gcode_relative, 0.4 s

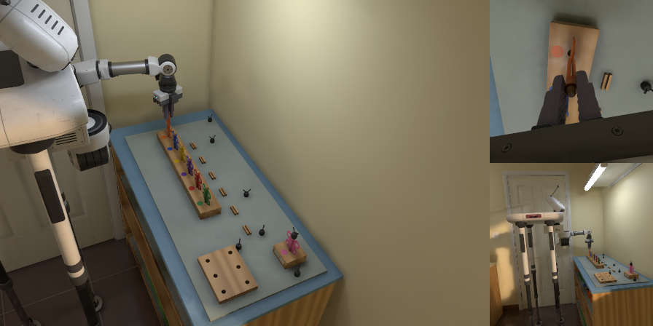R 593 300 152, -1 -1 -100, 94 34 -1, 13. Base. Camera 155 -1020 1117, 40 64 -66, 88 -46 9

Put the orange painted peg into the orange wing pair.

G91 G1 X-0.4 Y0.2 Z-35.3 A0.0 B0.0 C0.0 S0.4
